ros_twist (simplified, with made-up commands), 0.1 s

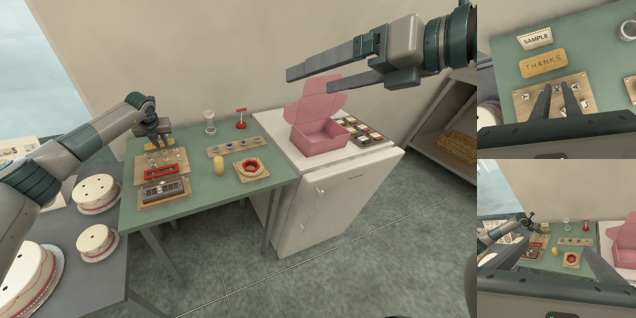R 496 -240 432, 73 47 -50, 32 -88 -36, 128. L 846 192 56, 39 2 -92, 4 -100 0, 25. Base. Camera 138 -17 576, 73 -13 -67, -18 -98 0

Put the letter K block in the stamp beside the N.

right_twist: {linear: {x: 0.000, y: 0.000, z: 0.000}, angular: {x: 0.00, y: 0.00, z: 0.00}}
right_gripper: {position: 0.128}
left_twist: {linear: {x: 0.000, y: 0.000, z: 0.000}, angular: {x: 0.00, y: 0.00, z: 0.00}}
left_gripper: {position: 0.025}
cmd_vel: {linear: {x: 0.000, y: 0.000}, angular: {z: 0.00}}
